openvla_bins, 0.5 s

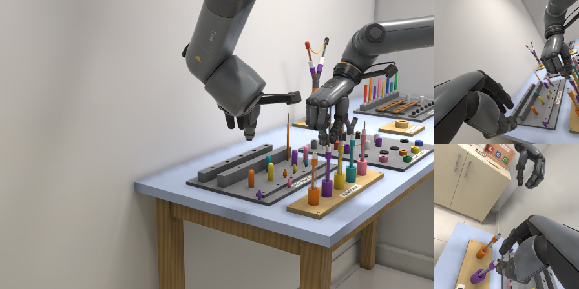R 241 -15 1309, -4 98 20, -84 8 -53, 3, tips 17 32 124, 25 60 125, 6 44 73, -13 40 65. L 59 -32 1129, 11 68 72, 9 72 -69, 14, tips 17 -32 124, 25 -62 124, 6 -62 125, -14 -63 121. Camera 491, -1 -96 -28

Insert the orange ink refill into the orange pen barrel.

128 115 125 128 128 128 12 128 128 128 128 128 128 128 128 130 128 128 129 128 128 128 128 128 128 37 128 128 128 128 128 128 128 128 128 128 128 128
